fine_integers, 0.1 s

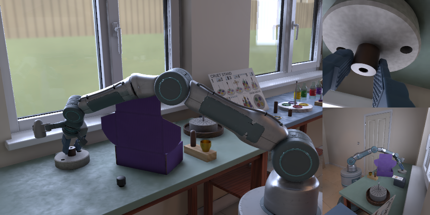R 625 610 62, 57 16 -80, -27 96 0, 33. Base. Camera -608 656 516, 91 -34 -24, -36 -93 -3
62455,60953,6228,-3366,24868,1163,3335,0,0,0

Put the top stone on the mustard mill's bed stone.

62821,60766,9772,-3483,24873,1179,2182,15,-15,0
